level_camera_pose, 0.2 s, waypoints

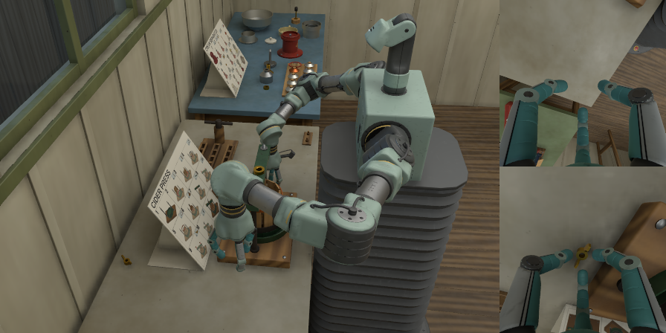R 47 1170 1469, 0 100 0, -27 0 -96, 35, tips 0 -26 147, 22 12 147, -21 12 147. L -55 880 821, 0 100 0, 69 0 72, 53, tips 0 35 147, 30 -18 146, -30 -17 147. Base. Camera 1926, -1 60 80, 100 2 0
R512792617500600500473500404035t500500500i500500500m500500500 L486720455500600500569500572053t500500500i500500500m500500500 B500500500

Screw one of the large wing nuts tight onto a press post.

R512797617500600500473500404025t500505500i495497500m505497500 L486720455500600500570500572054
